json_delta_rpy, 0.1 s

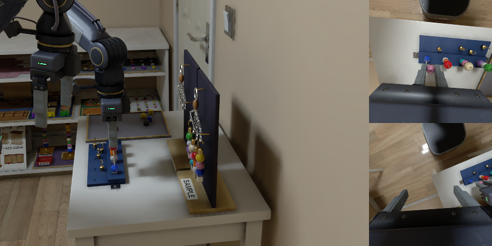R 377 -312 268, -11 2 -99, 30 95 -2, 110. L 486 -104 101, -1 0 -100, 0 100 0, 20. Base. Camera 486 -1196 594, 15 91 -38, 99 -16 0

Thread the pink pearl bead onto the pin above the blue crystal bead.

{"left": {"position": {"x": 0.0, "y": -3.1, "z": 0.0}, "grip": 0.14}}
